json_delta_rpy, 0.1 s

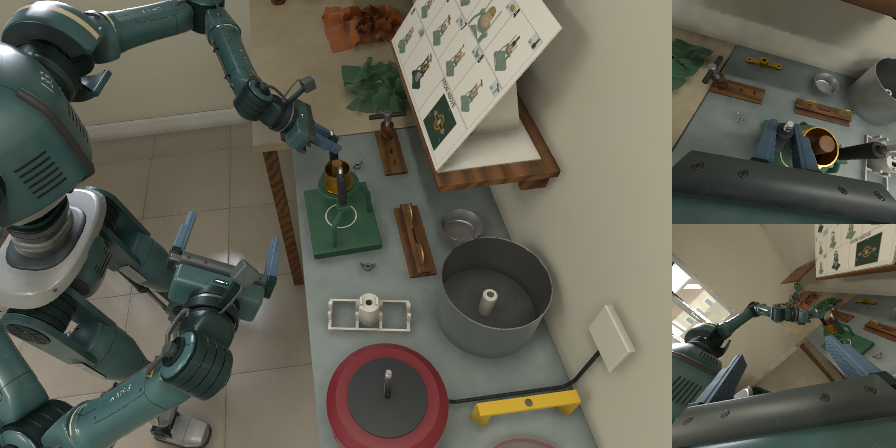R 454 -146 404, -8 98 -16, 91 0 -43, 110. L 540 258 205, 70 20 -69, 26 -96 -1, 20. Base. Camera 679 -549 965, -11 61 -79, 99 11 -6

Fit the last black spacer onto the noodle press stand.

{"left": {"grip": 0.30}}
